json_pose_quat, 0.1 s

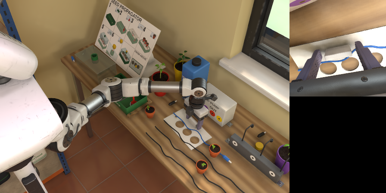R 834 -61 25, -1 0 -100, -3 -100 0, 68. Base. Camera 135 -712 1217, 37 56 -74, 82 -57 -2
{"arm": {"position": [0.834, -0.061, 0.025], "rotation": [0.001, 1.000, -0.016, -0.006], "gripper": 0.068}, "base": [0.000, 0.000, 0.000]}

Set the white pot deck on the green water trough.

{"arm": {"gripper": 0.028}}
